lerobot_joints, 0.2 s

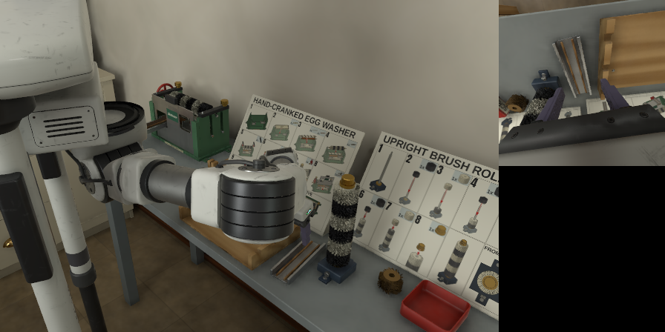R joints 67 105 -105 137 -101 57 -140, 616 18 875, 22 13 -97, -54 84 -1, 68. Torso joints 657. Base. Camera 255 -730 1529, 28 82 -49, 95 -32 0
{"j1.pos": 67.0, "j2.pos": 105.0, "j3.pos": -105.2, "j4.pos": 136.7, "j5.pos": -100.7, "j6.pos": 57.2, "j7.pos": -140.2, "grip.pos": 62, "t1.pos": 657.1, "forward.pos": 0.0, "left.pos": 0.0, "turn_left.pos": 0.0}

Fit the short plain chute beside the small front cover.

{"j1.pos": 67.0, "j2.pos": 104.6, "j3.pos": -106.1, "j4.pos": 136.4, "j5.pos": -101.5, "j6.pos": 56.9, "j7.pos": -140.4, "grip.pos": 62, "t1.pos": 657.1, "forward.pos": 0.0, "left.pos": -0.1, "turn_left.pos": 0.0}
